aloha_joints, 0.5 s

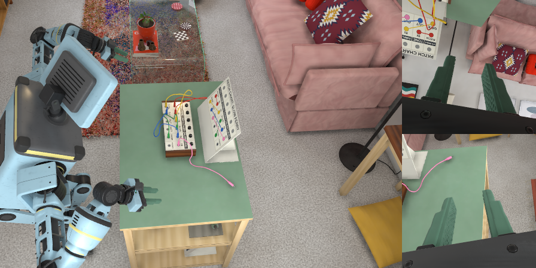R joints 130 94 -62 137 -100 71 42, 454 -379 1068, 81 7 -58, 9 -100 1, 34. L joints 147 93 -79 137 -101 73 42, 456 382 1066, 81 -7 -58, 8 100 0, 34. Torso joints 311. Base. Camera 342 -1014 2350, 22 55 -81, 96 -26 8
[2.561, 1.623, -1.383, 2.393, -1.763, 1.269, 0.741, 0.31, 2.261, 1.642, -1.089, 2.398, -1.753, 1.242, 0.734, 0.31, 0.311, 0.000, 0.000, 0.000]

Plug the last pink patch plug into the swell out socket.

[2.561, 1.625, -1.382, 2.394, -1.763, 1.268, 0.742, 0.31, 2.261, 1.645, -1.089, 2.398, -1.750, 1.240, 0.732, 0.31, 0.311, 0.009, 0.035, 0.124]
